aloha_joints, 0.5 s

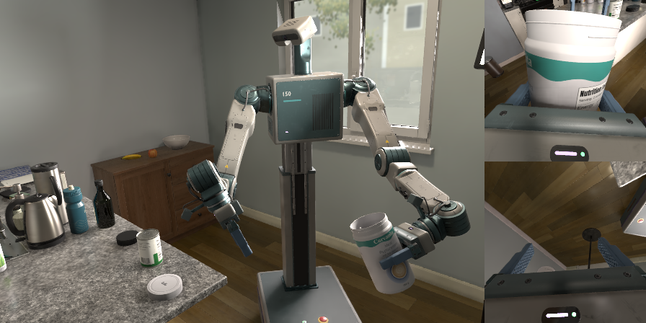R joints 44 19 74 42 -107 -96, 722 -327 142, 19 41 -89, -96 -13 -26, 110. L joints 59 -4 28 -114 82 -105, 807 -2 124, 7 -92 -37, -97 2 -24, 93. Torso joints 791. Camera 1565 -358 617, -96 5 -28, 7 100 -6
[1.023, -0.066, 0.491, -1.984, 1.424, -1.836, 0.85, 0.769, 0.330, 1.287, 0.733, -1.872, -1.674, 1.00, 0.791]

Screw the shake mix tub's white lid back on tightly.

[1.022, -0.066, 0.496, -1.985, 1.425, -1.834, 0.76, 0.760, 0.476, 1.127, 0.508, -1.868, -1.978, 1.00, 0.791]
